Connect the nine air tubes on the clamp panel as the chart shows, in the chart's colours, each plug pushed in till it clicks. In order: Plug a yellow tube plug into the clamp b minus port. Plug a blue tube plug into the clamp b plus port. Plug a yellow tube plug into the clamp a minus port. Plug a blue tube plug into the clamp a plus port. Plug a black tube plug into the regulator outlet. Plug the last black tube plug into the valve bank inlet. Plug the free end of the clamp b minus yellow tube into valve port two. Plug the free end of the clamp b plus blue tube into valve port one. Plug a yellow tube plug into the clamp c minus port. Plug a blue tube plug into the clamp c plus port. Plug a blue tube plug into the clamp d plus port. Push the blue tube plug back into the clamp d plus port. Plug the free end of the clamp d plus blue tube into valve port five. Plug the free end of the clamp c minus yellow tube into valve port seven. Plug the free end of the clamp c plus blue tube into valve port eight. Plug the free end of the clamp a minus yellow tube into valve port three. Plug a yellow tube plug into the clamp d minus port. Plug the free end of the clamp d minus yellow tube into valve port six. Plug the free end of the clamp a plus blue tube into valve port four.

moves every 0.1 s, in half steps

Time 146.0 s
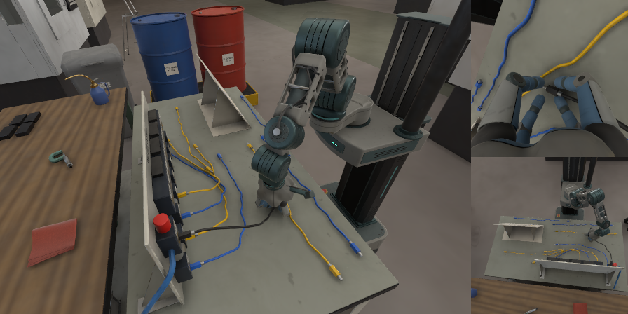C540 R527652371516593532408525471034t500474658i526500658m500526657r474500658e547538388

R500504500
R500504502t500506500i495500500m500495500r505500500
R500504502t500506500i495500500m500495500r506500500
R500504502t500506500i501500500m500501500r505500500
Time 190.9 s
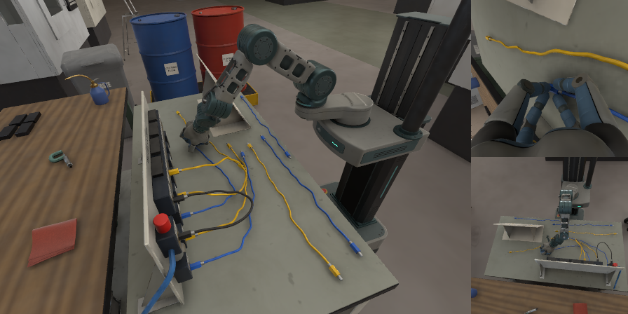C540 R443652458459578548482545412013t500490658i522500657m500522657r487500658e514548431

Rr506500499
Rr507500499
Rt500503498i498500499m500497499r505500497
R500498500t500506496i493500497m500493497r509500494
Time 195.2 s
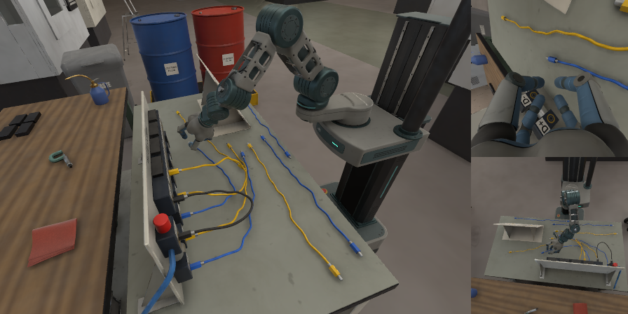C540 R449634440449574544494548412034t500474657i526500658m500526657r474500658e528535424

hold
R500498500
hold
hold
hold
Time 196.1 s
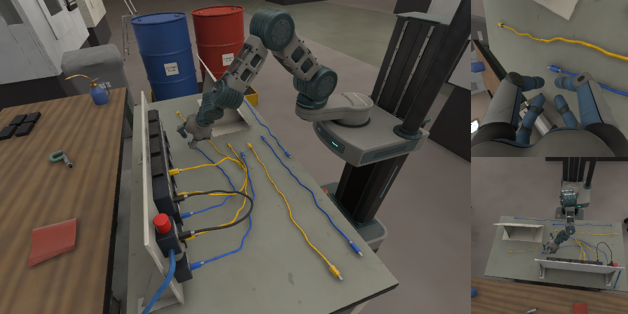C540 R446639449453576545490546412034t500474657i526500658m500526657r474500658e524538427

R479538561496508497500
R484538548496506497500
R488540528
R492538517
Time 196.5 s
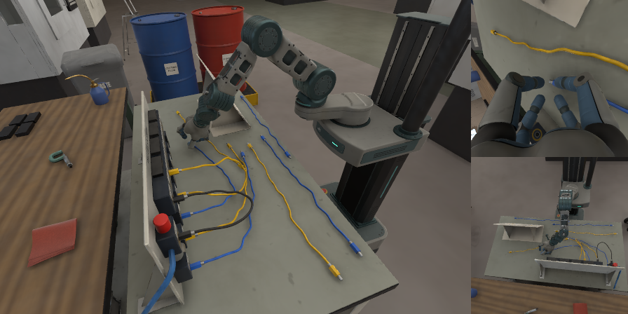C540 R443648458456578545488544411034t500474657i526500658m500526657r474500658e517543433

R494532507
R498522500
R500510500
hold
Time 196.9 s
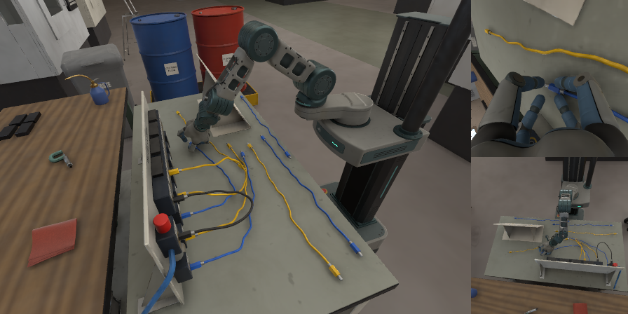C540 R443652459456578545488544411034t500474657i526500658m500526657r474500658e515546433

R500500500
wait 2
R500502500t500505500i495500500m500495500r505500500
hold
R500504500t500505500i495500500m500495500r505500500
Rt500505500i495500500m500495500r505500500
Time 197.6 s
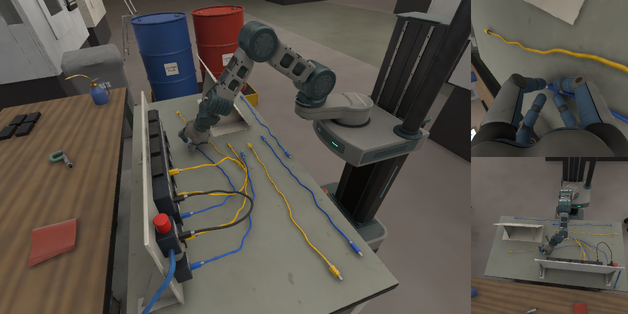C540 R443652459456578545488544411025t500479657i522500658m500522658r478500658e514547433

R500504500t500505500i499500500m500500499r505500500
Rt500505500m500501500r505500500
R500502500t500505500i501500500r505500500
Rt500505500i501500500r505500500
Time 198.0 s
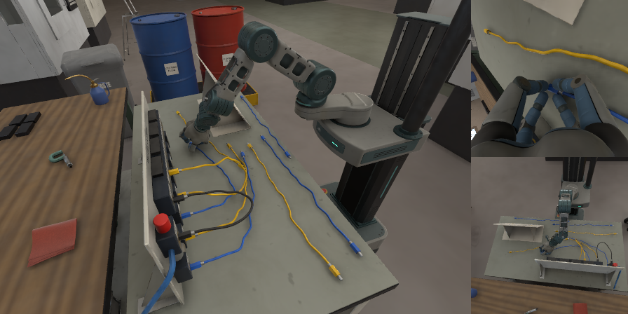C540 R443652459456578545488544411018t500485658i521500658m500522657r484500658e514547433

R500500500t500505500r505500500
Rt500505500r506500500
Rt500505500r506500500
Rt500506500r507500500
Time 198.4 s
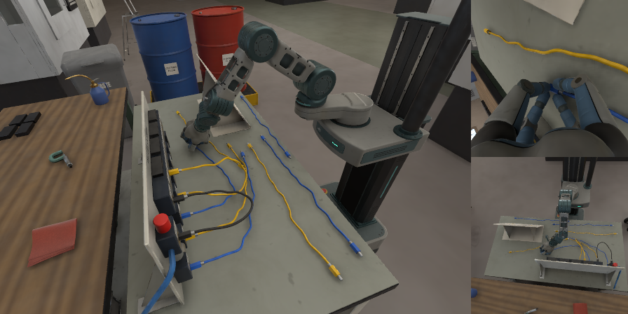C540 R443652459456578545488544411014t500490658i522500658m500522658r488500659e514547433

R500500500t500504497i495500498m500495498r506500496
R500498500t500507494i489500495m500489495r511500492
R500494500t500510492i483500492m500484492r517500488
R500488500t500511494i483500492m500484492r517500489
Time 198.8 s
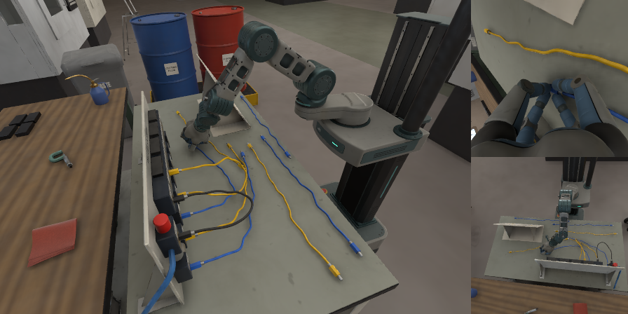C540 R443652459456578545488544411010t500491657i519500657m500520656r490500657e515546433

R500480500i484500492
R500474500
R500470500
R500470500
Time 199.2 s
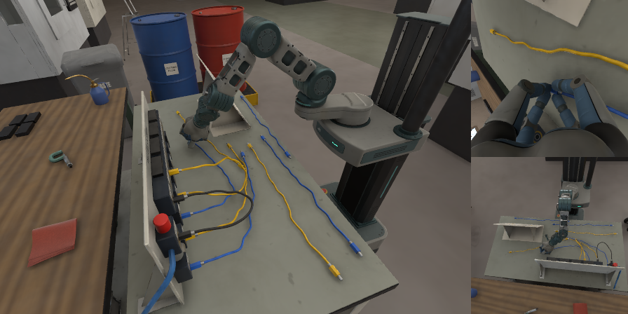C540 R443647459456578545488544411009t500492657i519500657m500520656r490500657e517543434

R500480500
hold
R500498500500502500500
hold
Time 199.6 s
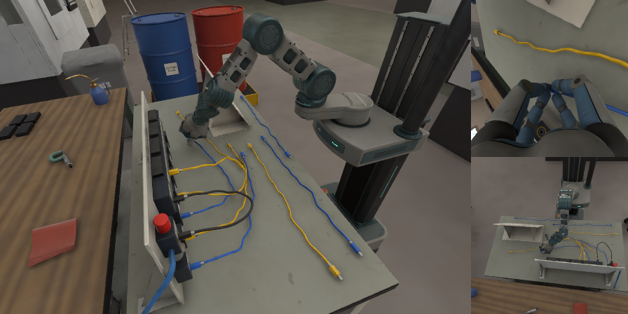C540 R443644459456578545488544411009t500492657i519500657m500520656r490500657e518542434

hold
R514482481500494500500t500516490i475500486m500476486r526500483
R529464457500488500500t500523484i465500476m500465477r536500472
R543454433500482500500t500524483i465500475m500465476r536500471
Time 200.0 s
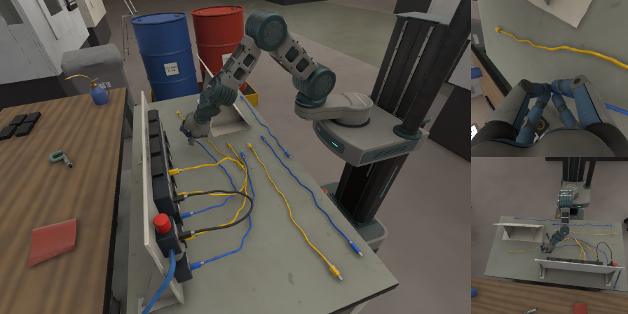C540 R445640454454578543491544411008t500492656i518500656m500519656r491500657e522538433

R549454424500478498500
R549454420500476498500
R548452418498476498500
R544450415498476498500
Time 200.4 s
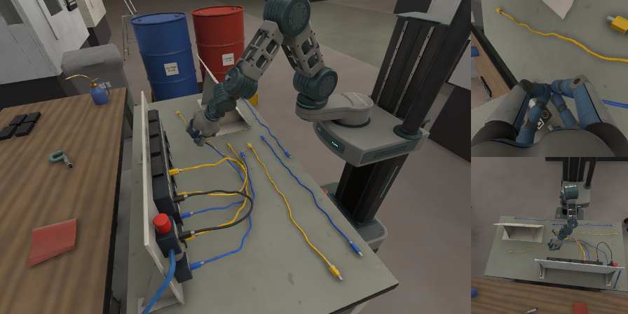C540 R455630438448578534507544410007t500493656i518500656m500519656r491500657e535529429

R542450415500474498500
R539448412500474498500
R535448413498474498500
R531448412498474498500
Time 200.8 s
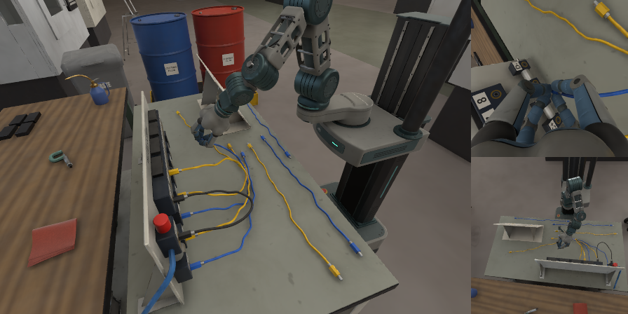C540 R464620419443579524524544413007t500493656i518500656m500519656r491500657e548523429

R527446412500472498500
R523446411500472498500
R519446410498472498500
R513450409498470498500
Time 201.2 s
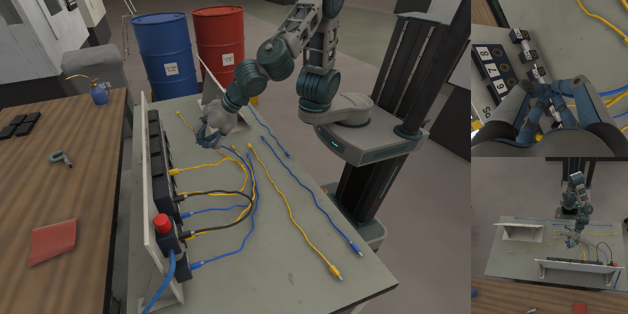C540 R469608400440579512542543420007t500493656i518500656m500519656r491500657e556521429

R508454404500468498500
R502458402500468498500
R496462401498468498500
R488472401498466500500
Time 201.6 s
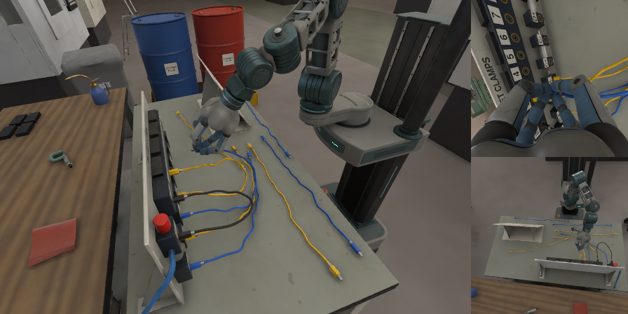C540 R470599379441580498560542432007t500493656i518500656m500519656r491500657e556521425

R482486400500464500500
R479500408500468500500
R478512422498472498500
R484522452498482500500
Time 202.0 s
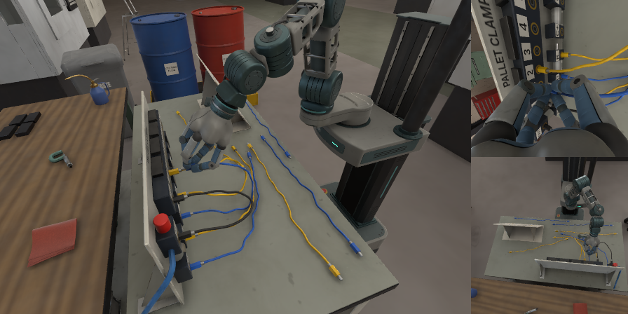C540 R466598360444581485574542448007t500493656i518500656m500519656r491500657e551524417

R490526480498492500500
R497522495
R498512500498498502500
R500508500
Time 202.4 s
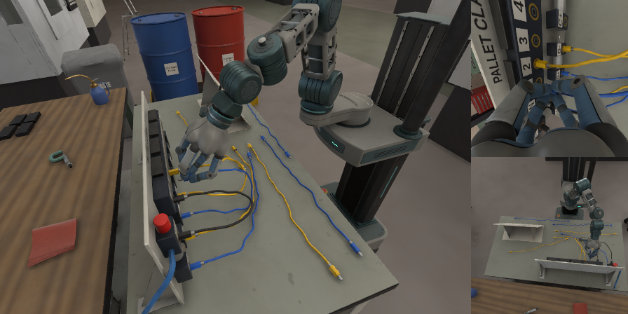C540 R464603357444581482576541450007t500493656i518500656m500519656r491500657e549526415

hold
hold
hold
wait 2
R492500498499502504500
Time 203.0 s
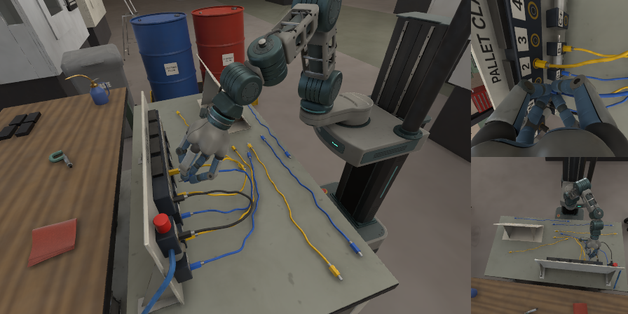C540 R464603356444581481576542451007t500493656i518500656m500519656r491500657e549526416

R485502495498504508500
R479502492498504508500
R479500494499504506500
R479498494
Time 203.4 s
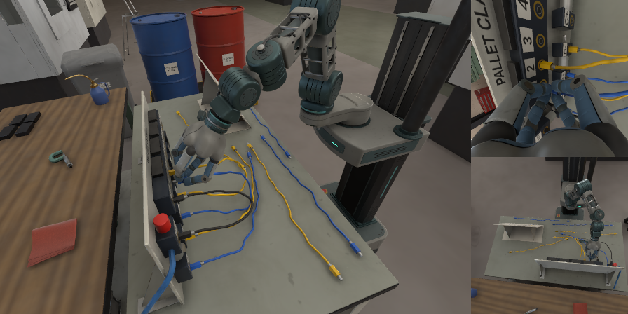C540 R460603355440578482573545448007t500493656i518500656m500519656r491500657e547527413

R481500494
hold
R489500496
hold
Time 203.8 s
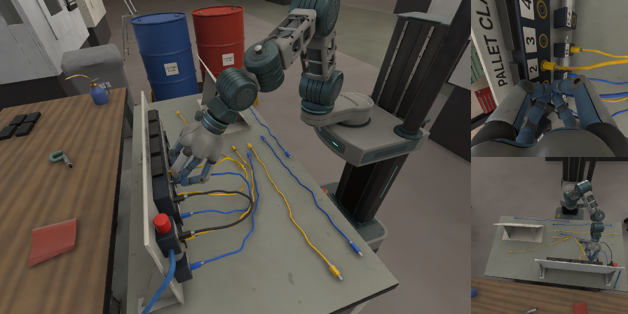C540 R459603355440578482573545448007t500493656i518500656m500519656r491500657e546528412

hold
hold
hold
R485498495
R481498494
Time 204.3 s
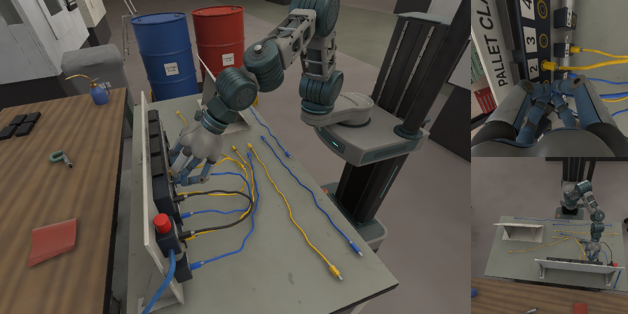C540 R459603355440578483573544448007t500493656i518500656m500519656r491500657e546528412

R477498493498500502500
R473498492498500500500
R473498492497500505500
R473498492496500511500
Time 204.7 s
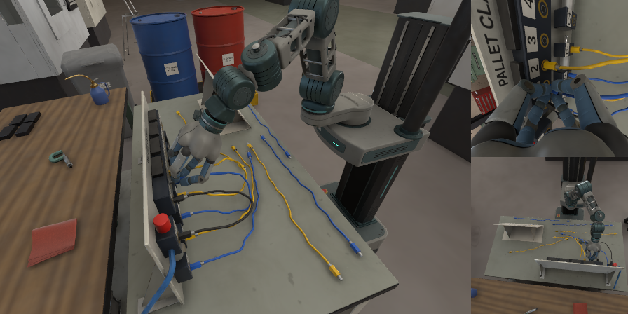C540 R459603355441579483574544449007t500493656i518500656m500519656r491500657e546528412

R477500493492500519500
R478502495491500525500
R494508499493500523500i471500479r536500471
R498498500493500523500i472500480
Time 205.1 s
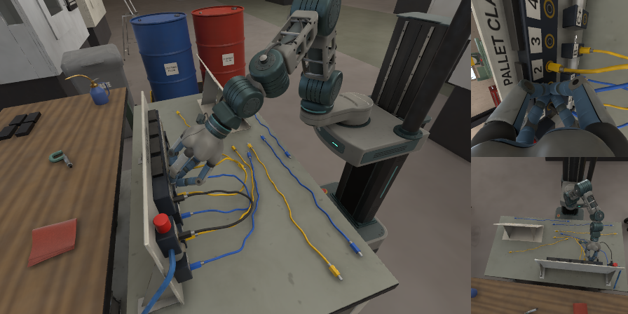C540 R457603354430568479567552447005t500493656i512500653m500517656r491500657e547527412

R502498500495500515500
R504498501
R504498501
Rm500467476
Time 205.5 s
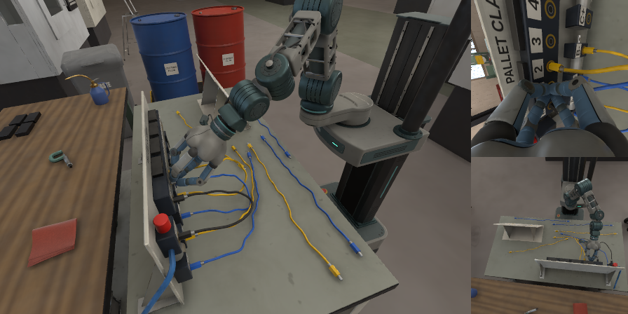C540 R458603355427565478564554446006t500493656i511500653m500517656r491500657e549527413

hold
hold
hold
hold
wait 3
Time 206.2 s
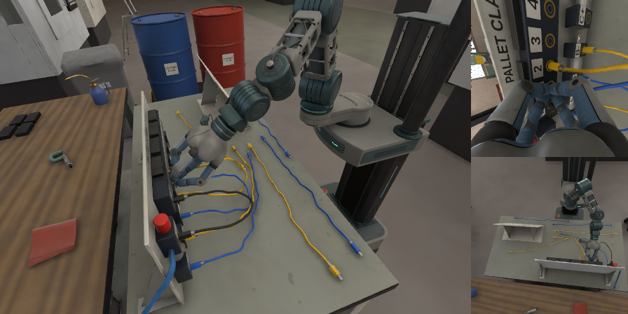C540 R458603354427565478564554446006t500493656i511500653m500518656r491500657e549527413

R498500500t500517487i479500485m500472480r529500477
Rt500501496i495500496m500488492r509500491
R502500500t500485501i511500503m500504500r488500499
R504500501t500482503i515500505m500509502r483500502
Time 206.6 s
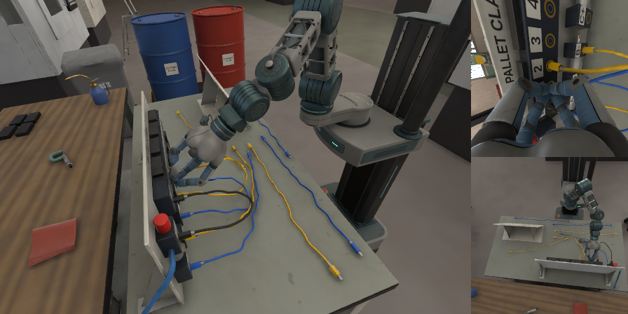C540 R458603354427565478564554446010t500488654i513500653m500518655r488500655e549527413

R504498501t500485503i516500505m500511502
R505496503i509500503m500507502r491500502
R505490503t500495501i503500501m500502500r494500501
R509484504t500496501r495500501
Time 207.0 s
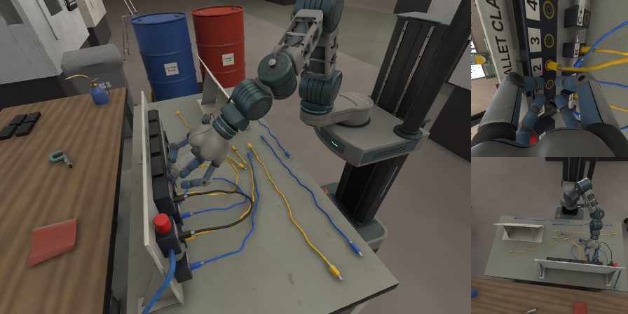C540 R459602355427565478564554446034t500474657i527500658m500527658r475500657e550526414

R515476505t500499501i499500500
R523466507t500501500r499500500
R529460508r501500500
R535462499500500498500
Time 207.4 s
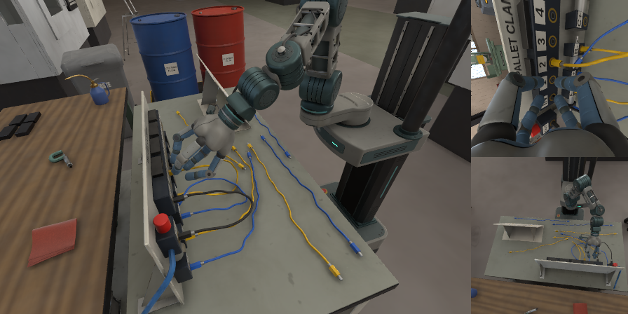C540 R464596356427564478564554446034t500473658i526500658m500526657r473500658e554523418

R540466486
R546466477503498496500
R548464477503498495500e519494508
R539470482501498496500
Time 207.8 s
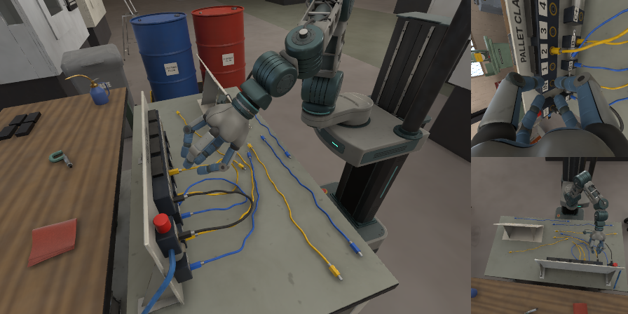C540 R473588352429567477566553447034t500474658i526500658m500526657r474500658e560522420

R525480489500498498500
R516490491500498498500
R509494494
R502496498
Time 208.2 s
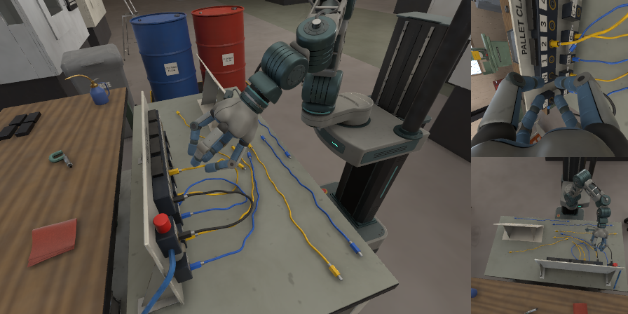C540 R477585351430567477568552448034t500474658i526500658m500526657r474500658e561521420

hold
R502498500
R502500500
hold
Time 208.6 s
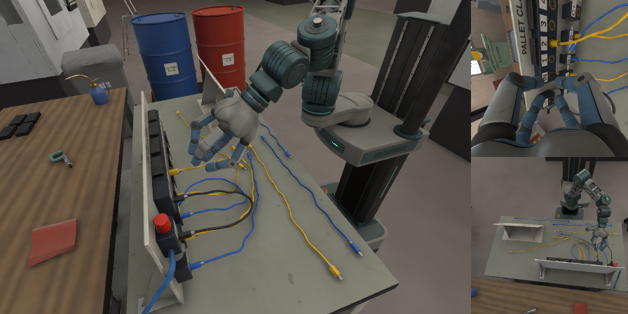C540 R478585350430568477568552448034t500474658i526500658m500526657r474500658e561521420

hold
hold
R523512509500508498500t500505500i495500500m500496500r506500500
R547528518501516496500
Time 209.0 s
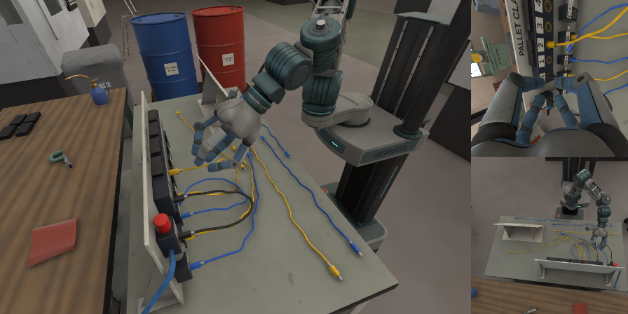C540 R481587352430568479566551445029t500476658i524500658m500525657r476500658e562521420

R567542522501522496500t500505500i495500500m500496501r506500500
R574552526501528496500t500506500i495500500m500496501r506500500
R576558528503530495500t500505500i495500500m500495500r506500500
R574560528503532495500t500506500i494500500m500494500r506500500
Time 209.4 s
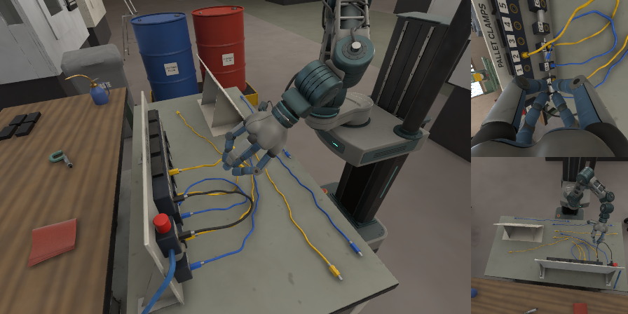C540 R496598358429571493556550434017t500483658i518500658m500519658r483500658e567520417

R568564529501534494500t500506500i494500500m500494500r506500500
R560568527501536494500t500506500i494500500m500494500r506500500
R548572522501532494500t500506500i494500500m500494500r506500500
R535572518501526494500t500506500i494500500m500494500r506500500
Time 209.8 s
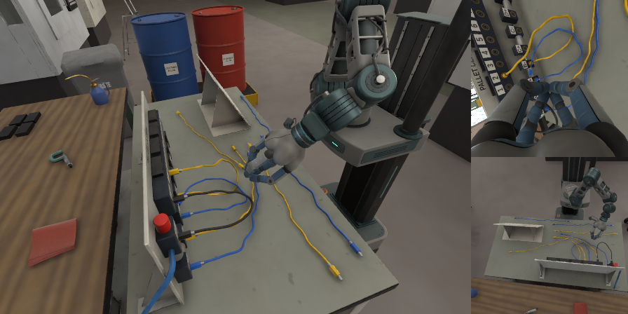C540 R507612363432573509541548422005t500489659i512500658m500513658r488500659e571522406

R520562512501516496500t500506499i494500499m500494499r506500499
R509548506500508498500t500504498r504500498
R504530501t500511494i486500493m500487493r515500492
R502514500t500520488i473500483m500474483r528500482
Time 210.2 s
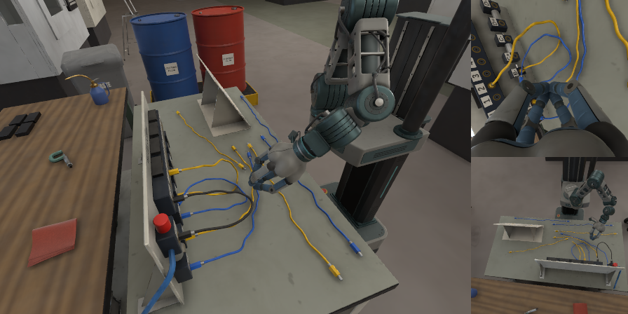C540 R509621364434574514537548420001t500490659i510500659m500511658r490500659e571525399

R502506502t500528482i462500471m500463472r539500470
R500502502500500498500t500529480i460500468m500461469r541500467
R500502500i461500468
hold
